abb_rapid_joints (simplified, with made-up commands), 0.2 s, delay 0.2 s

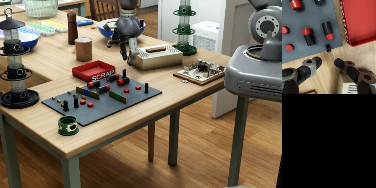R joints 5 32 -8 105 -10 46 17, 602 -124 859, 5 -6 -100, 74 -67 8, 27, tips 0 -28 176, 30 122 160, 0 22 178, -30 125 157. Torso joints 702. Base. Camera -20 1280 1403, 34 -84 -42, -93 -37 1
MoveAbsJ [5.4,32.3,-7.6,104.5,-10.3,46.0,17.1], v10, fine, tool0;
g_MoveTo 27.4;
Set_thumb [0.0,-28.4,176.2];
Set_index [30.3,122.0,159.5];
Set_middle [0.0,22.2,178.0];
Set_ring [-30.3,125.0,156.6];
Set_torso [701.6];
Set_base [0.0,0.0,0.0];

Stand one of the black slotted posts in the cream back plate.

MoveAbsJ [5.8,34.9,-6.2,103.6,-9.8,43.1,15.1], v60, fine, tool0;
g_MoveTo 7.2;
Set_thumb [0.0,-20.9,173.6];
Set_index [30.3,122.5,158.5];
Set_middle [0.0,14.6,175.5];
Set_ring [-30.3,122.1,159.1];
